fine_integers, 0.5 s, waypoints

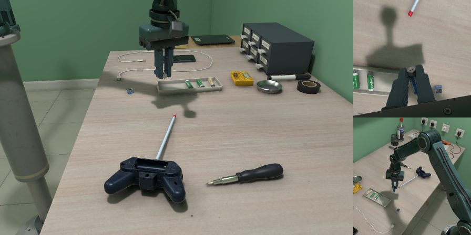R 484 -145 841, -4 6 -100, -89 -45 1, 13. Camera 457 -807 1096, 8 86 -51, 100 -9 -1
48442,-14453,84127,-26537,16263,1064,1321

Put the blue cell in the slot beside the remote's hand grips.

46298,-28204,86369,-31007,8630,-1297,843
